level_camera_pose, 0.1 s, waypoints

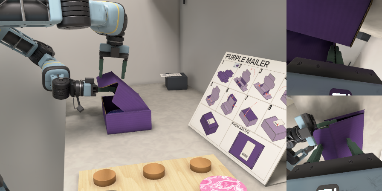R -133 218 1129, -15 99 -2, 97 15 19, 77. L -142 287 1181, 96 11 26, -27 8 96, 2. Base. Camera 397, -1 26 96, 100 4 0
R467554532485599498597515519077 L464572545596511526473508596002 B500500500

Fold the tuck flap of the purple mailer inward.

R469557533500600501598500520076 L464571545596512526473508596000 B500499500
